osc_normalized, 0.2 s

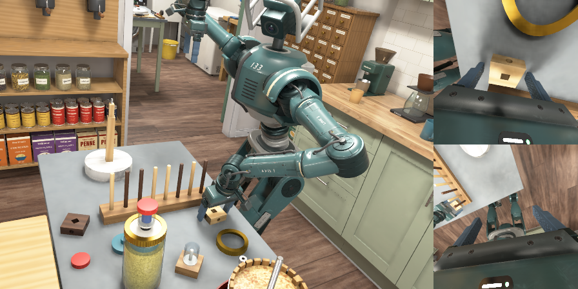R 316 -83 1211, 0 0 -100, 0 -100 0, 110. L 280 307 817, 7 -25 -97, 96 28 0, 88. Base. Camera 637 1122 1518, -33 -82 -46, -94 29 16

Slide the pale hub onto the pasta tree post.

[0.000, 0.000, 0.000, 0.000, 0.000, 0.000, -1.00, 0.000, 0.000, 0.000, 0.000, 0.000, 0.000, 0.13, 0.000, 0.000, 0.000]
